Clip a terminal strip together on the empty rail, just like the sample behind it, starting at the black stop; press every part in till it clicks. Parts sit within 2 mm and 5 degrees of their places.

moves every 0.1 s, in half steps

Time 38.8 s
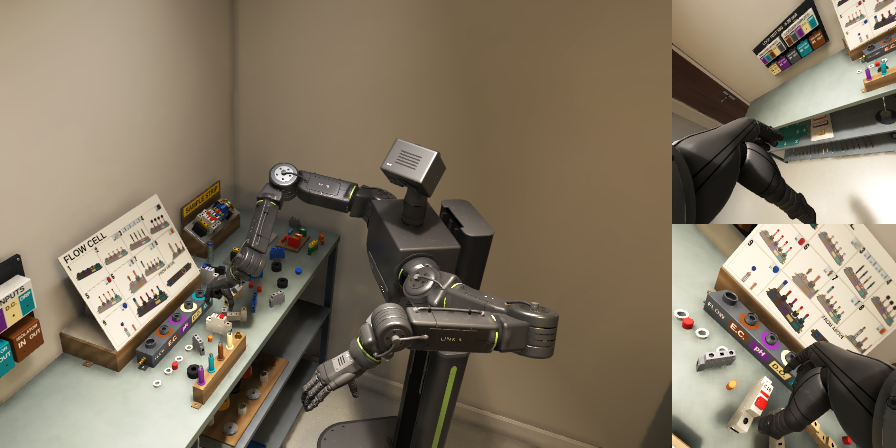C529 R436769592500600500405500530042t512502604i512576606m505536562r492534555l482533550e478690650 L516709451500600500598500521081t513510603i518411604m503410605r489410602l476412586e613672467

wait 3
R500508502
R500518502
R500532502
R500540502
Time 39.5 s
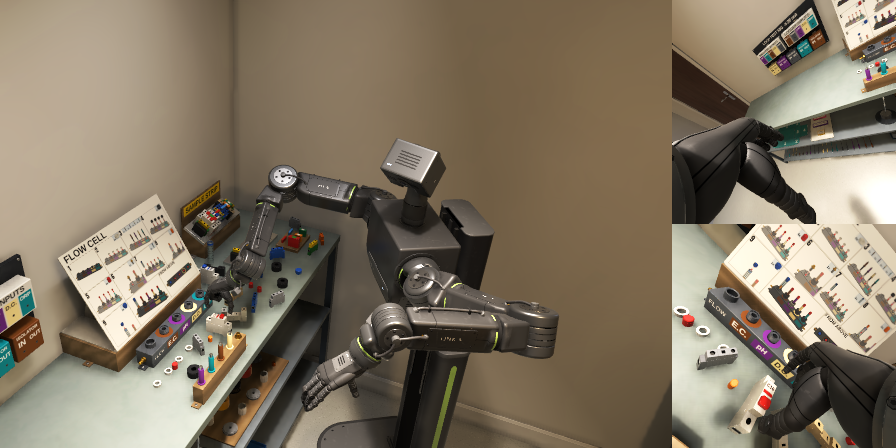C529 R436771591500600500405500530042t512502604i512576606m505536562r492534555l482533550e478692649 L516709451500600500598500521081t513510603i518411604m503410605r489410602l476412586e613672467

R500544502
R500544502t500503500i500498500
R502536502t500505500i500496500
R502528502
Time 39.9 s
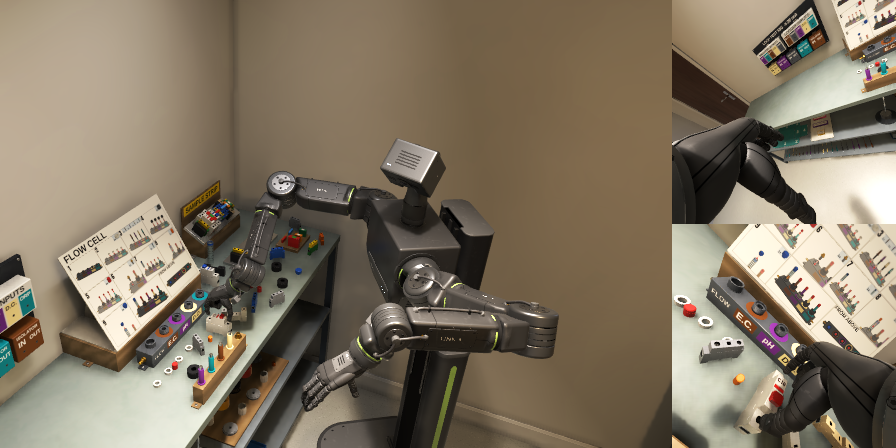C529 R435779591500600500405500530037t512505604i512574606m505536562r492534555l482533550e477696648 L516709451500600500598500521081t513510603i518411604m503410605r489410602l476412586e613672467

R502516502t500504500i500496500
R502510502t500504500i500496500e499504496
Ri500496500e499496494
Rt500504500i500496500
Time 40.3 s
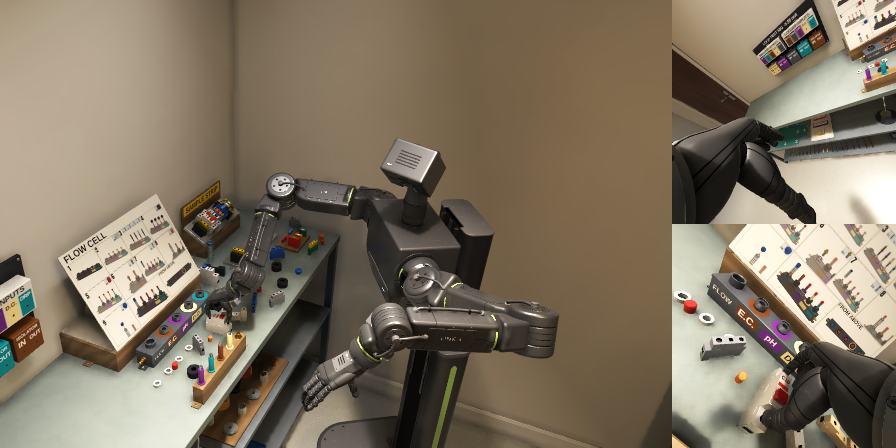C529 R435780592500600500405500530031t512509604i512569606m505536562r492534555l482533550e477697647 L516709451500600500598500521081t513510603i518411604m503410605r489410602l476412586e613672467

Rt500504500i500496500
Rt500504500i500495500
Rt500504500i500495500
Rt501503500
Rt501510499i501490499m500500498r500500498l500500499
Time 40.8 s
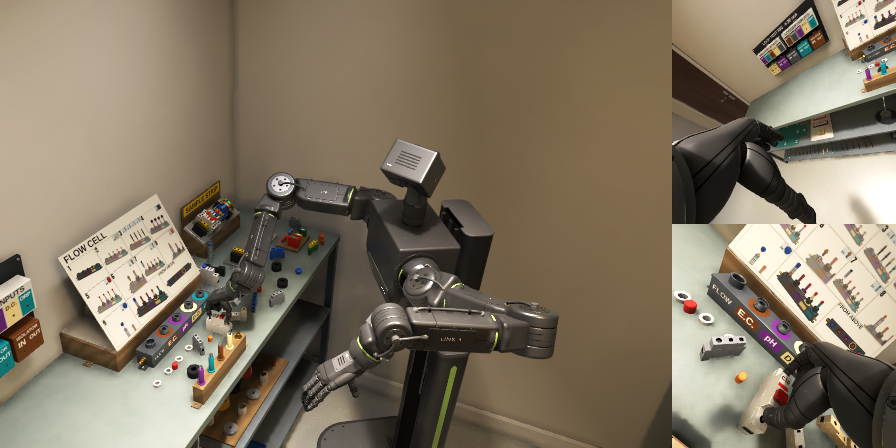C529 R435780592500600500405500530027t512511604i512566606m505536562r492534555l482533550e477697647 L516709451500600500598500521081t513510603i518411604m503410605r489410602l476412586e613673467

Rt501517498i502484497m500500497l501500498
R502488502t501519497i502482496r500500497
R502470502t501520496i502481496m500500497l501500498
R503442505m500500497r500500498l501500498
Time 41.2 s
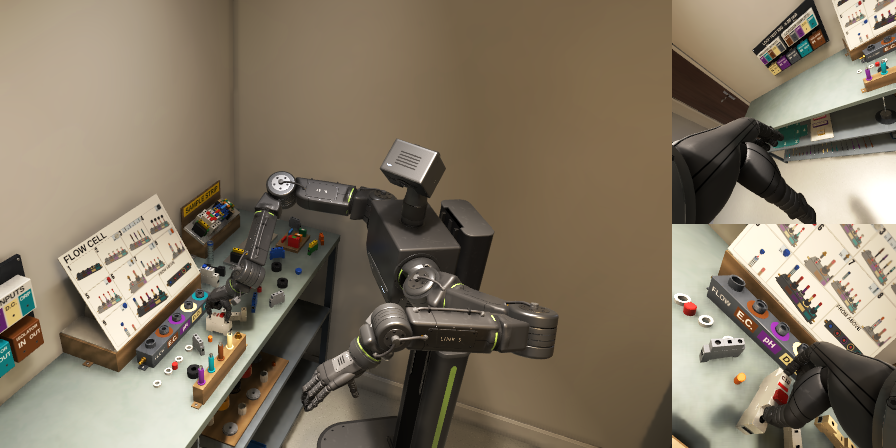C529 R435778592500600500405500530025t512513605i512565605m505536558r492534553l483533548e477696647 L516709451500600500598500521081t513510603i518411604m503410605r489410602l476412586e613673467

R502412509r500500498
R502390521m500500497r500500498l500500498e516440540
R502376537e524426550
R505376562m500500498r500500498l500500498e536412561
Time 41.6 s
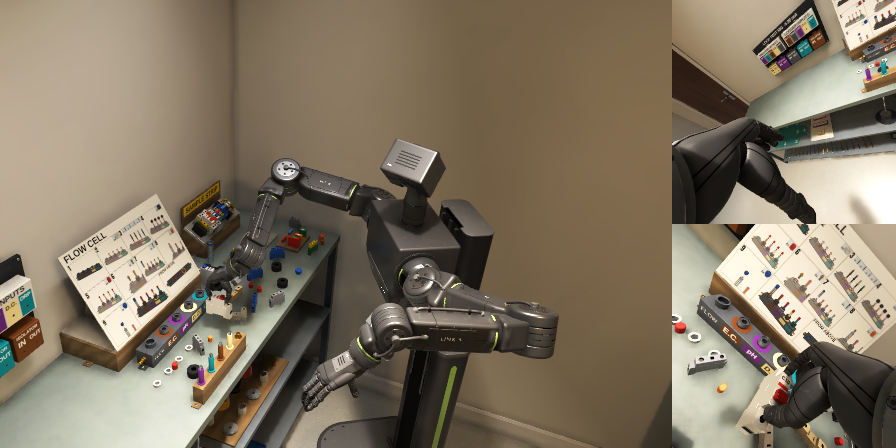C529 R435761595500600500405500530025t512513604i512565605m505537555r492534550l482533546e479688653 L516709451500600500598500521081t513510603i518411604m503410605r489410602l476412586e613673467

R505386587500502498500e548418580
R506404610m500501498r500501498l500501498e558438597
R507424626e568466611
R507442637500502500500e575486615
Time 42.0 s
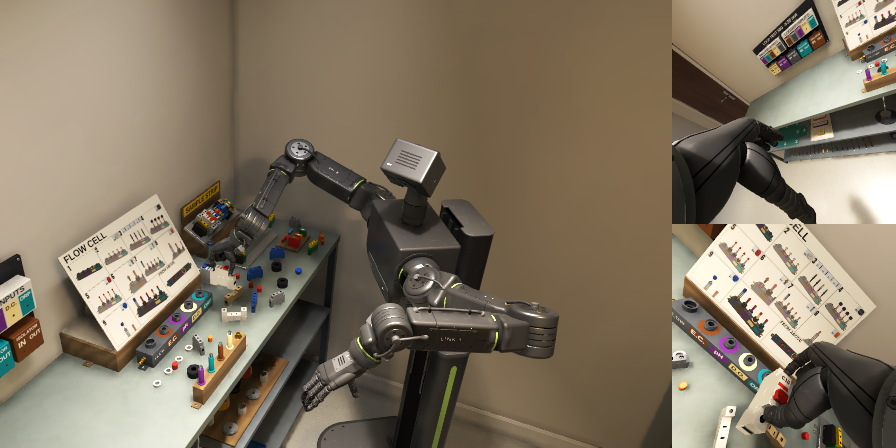C529 R436748609500600500405500531025t512513604i512565605m505537553r492534549l482534544e488677667 L516709451500600500598500521081t513510603i518411604m503410605r489410602l476412586e613672467

R507454643e582508619
R506466647500502500500r500501499l500501499e586526613
R508476649e589538606
R508486649
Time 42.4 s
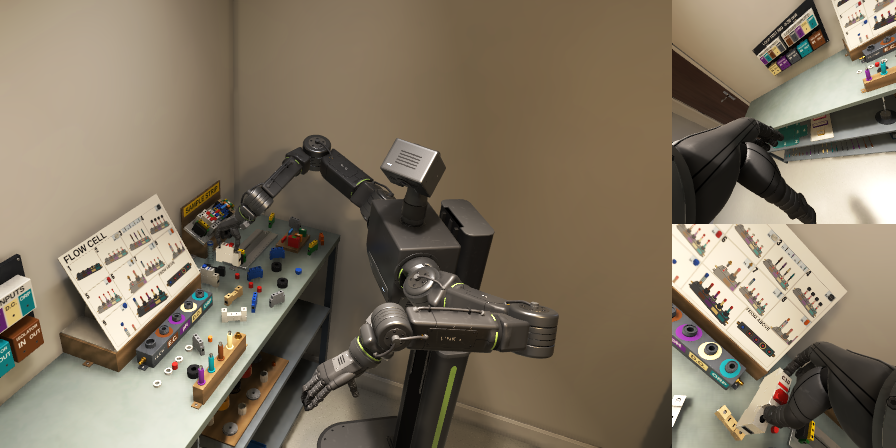C529 R436741632500600500405500532026t512513604i512565605m505537553r492535548l482535543e501679686 L516709451500600500598500521081t513510603i518411604m503410605r489410602l476412586e613673467

R508492649
R508500649502502500500
R508506649
R508514647502502500500
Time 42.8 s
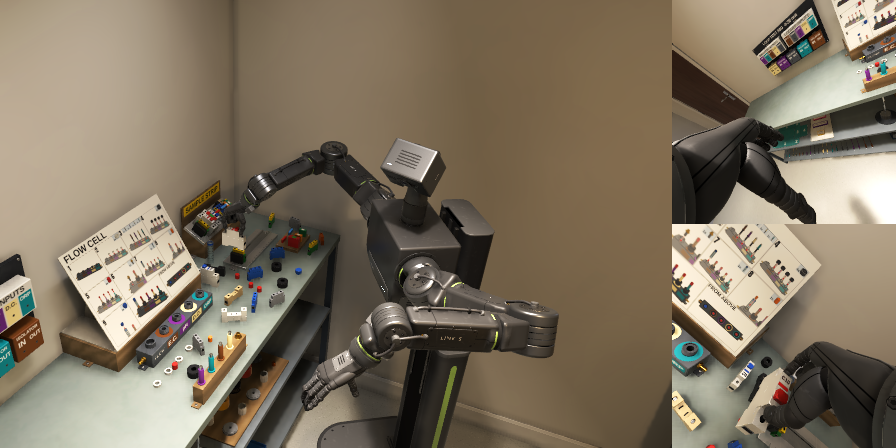C529 R437741659500600500405500532026t512513604i512565605m505537553r492535547l482535543e516688699 L516709452500600500598500521081t513510603i518411604m503410605r489410602l476412586e612672467

R508522647
R507534643500502500500
R508548641
R506566628
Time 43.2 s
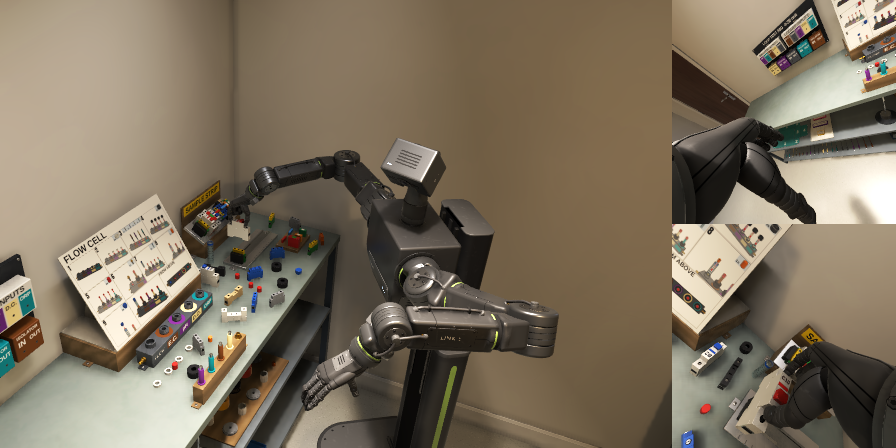C529 R438747681500600499406501533026t512513604i512565605m505537553r492535547l482535543e528698705 L516709452500600500598500521081t513510603i518411604m503410605r489410602l476412586e612672467

R506586612502502500500
R505602587
R505612559
R505606534
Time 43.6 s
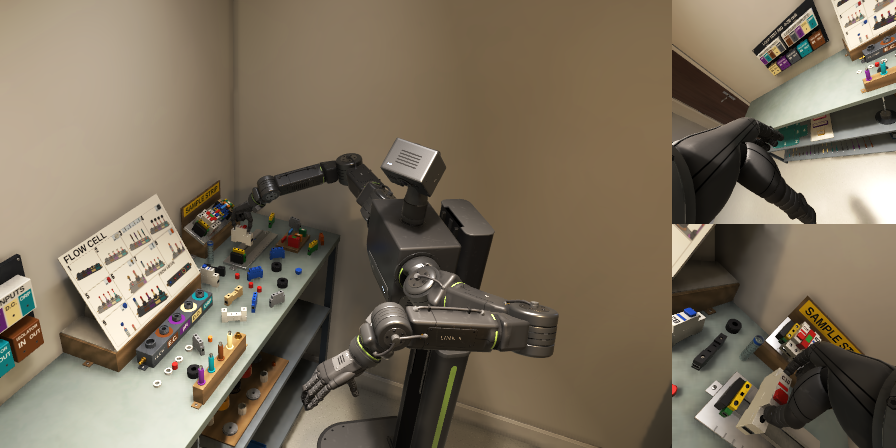C529 R438761694501600500406501533026t512513604i512565605m505537553r492535547l482535543e532701706 L516709452500600500598500521081t513510603i518411604m503410605r489410602l476412586e612672467

R503588515
R503560505
R502534500
hold
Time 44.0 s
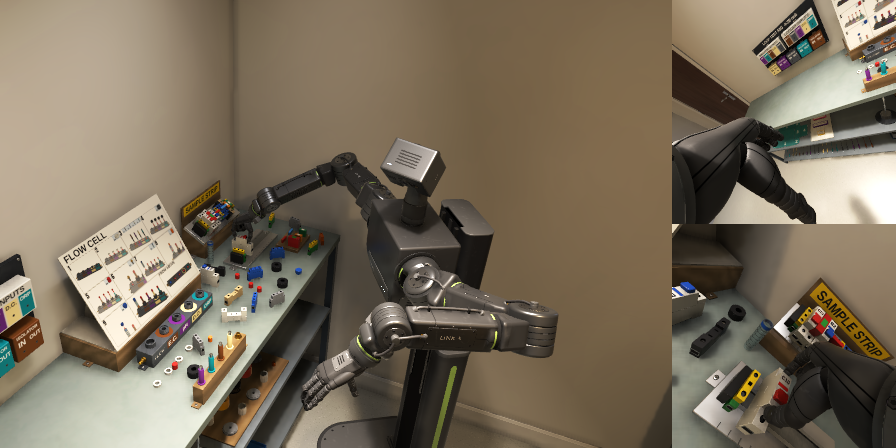C529 R438773696500600500406500534026t512513604i512565605m505537553r492535547l482535543e529700705 L516709452500600500598500521081t513510603i518411604m503410605r489410602l476412586e612672467

R502502498
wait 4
R502498498
hold
hold
R502496498
hold
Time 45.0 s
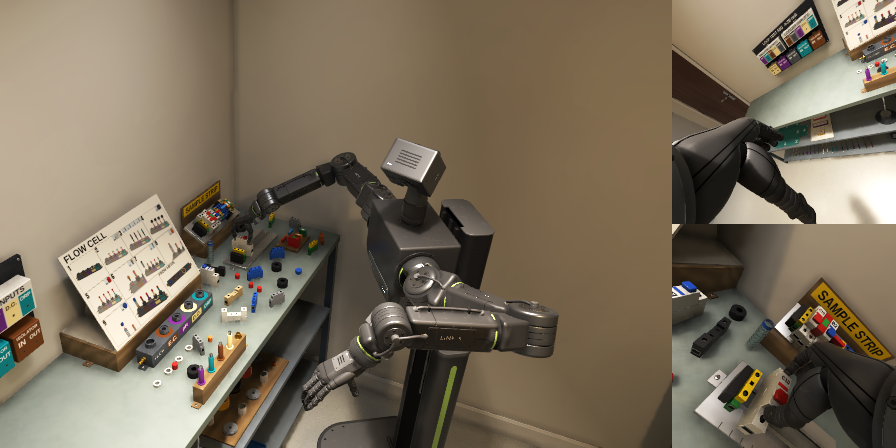C529 R438773696500600500406500534026t512513604i512565605m505537553r492535547l482535543e528700705 L516709452500600500598500521081t513510603i518411604m503410605r489410602l476412586e612672467

hold
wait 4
R499502494500502500500
R498506489500504500500
R497510485
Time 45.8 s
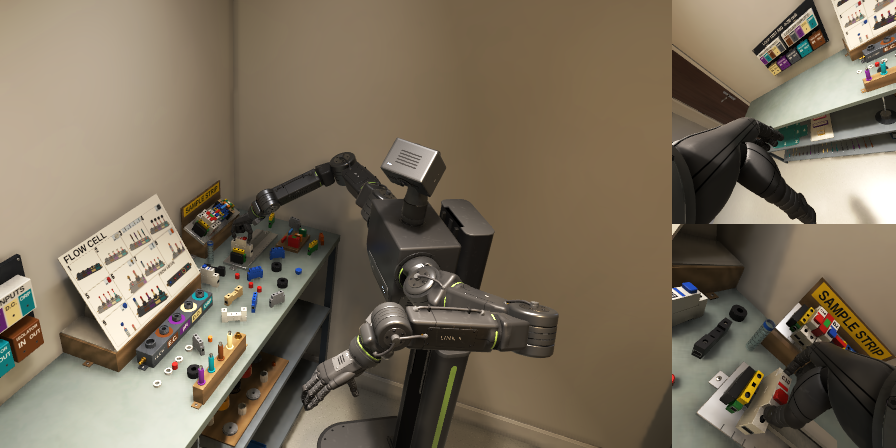C529 R438774695500600500406500535026t512513604i512565605m505537553r492535547l482535543e528700705 L516709452500600500598500521081t513510603i518411604m503410605r489410602l476412586e612672467

R497510485
R497508487500502502500
R498506489
R500506492
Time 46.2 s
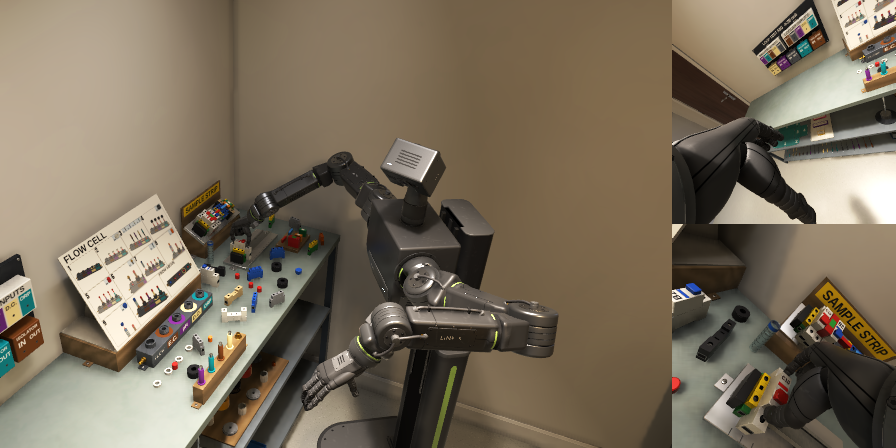C529 R437776693500600500407500536026t512513604i512565605m505537553r492535547l482535543e525700704 L516709452500600500598500521081t513510603i518411604m503410605r489410602l476412586e612672467

R501508496500500500500
R500510498e495504497
R502512500e497506497
R502508500e498506498
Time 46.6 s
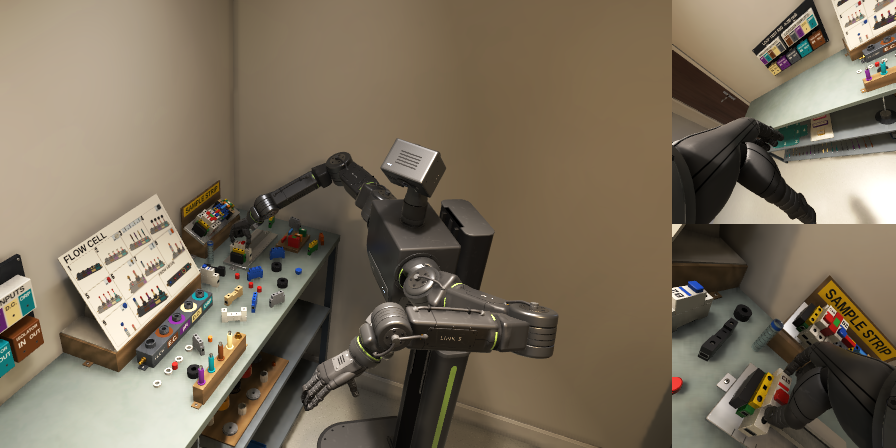C529 R437777693500600500407500536026t511513604i512565605m505537553r492535547l482535543e524700704 L516709452500600500598500521081t513510603i518411604m503410605r489410602l476412586e612673467

Re500504498
hold
hold
hold
hold
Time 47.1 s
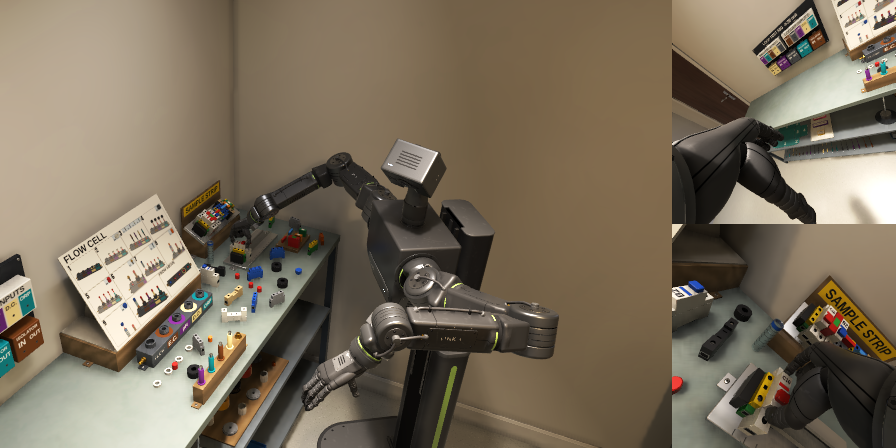C529 R437777693500600500407500536025t511513604i512565605m505537553r492535547l482535543e524700704 L516709451500600500598500521081t513510603i518411604m503410605r489410602l476412586e612673467

R503512503t504530492i504471491l500500501
R503518503t506541484i506460483
R503524505t506542483i506460482r499501500
R503528505i506459481
